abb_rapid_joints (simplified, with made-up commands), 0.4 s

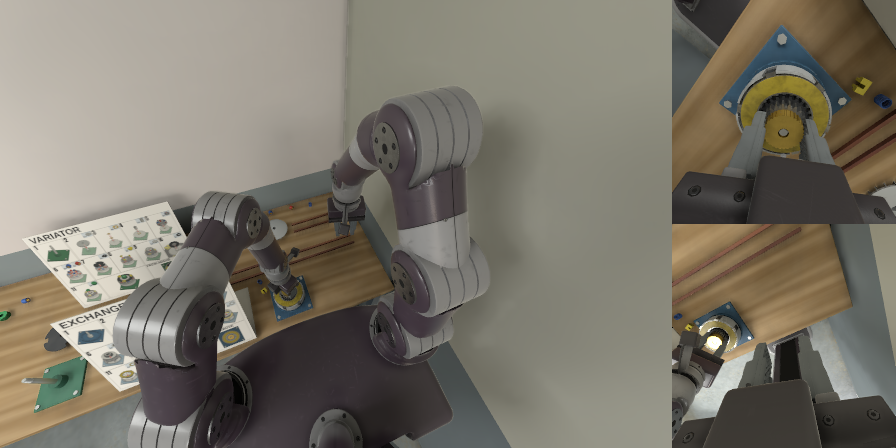R joints -1 8 17 120 1 34 15, 365 -182 1164, 0 1 -100, -25 -97 -1, 31. L joints -29 39 41 96 3 5 150, 338 36 934, -1 0 -100, 83 55 -1, 38. Torso joints 885. Base. Camera 10 -26 1749, 54 -19 -82, -34 -94 0
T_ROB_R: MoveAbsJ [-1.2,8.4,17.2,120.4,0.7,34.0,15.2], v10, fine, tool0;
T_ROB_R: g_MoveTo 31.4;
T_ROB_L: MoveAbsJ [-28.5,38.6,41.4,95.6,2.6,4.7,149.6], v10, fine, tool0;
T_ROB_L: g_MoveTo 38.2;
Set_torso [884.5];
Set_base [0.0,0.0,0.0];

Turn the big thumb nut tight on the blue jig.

T_ROB_R: MoveAbsJ [-1.3,8.5,17.2,120.3,0.7,34.0,15.2], v10, fine, tool0;
T_ROB_L: MoveAbsJ [-28.6,39.4,39.9,96.6,-0.7,4.3,105.4], v20, fine, tool0;
T_ROB_L: g_MoveTo 24.9;
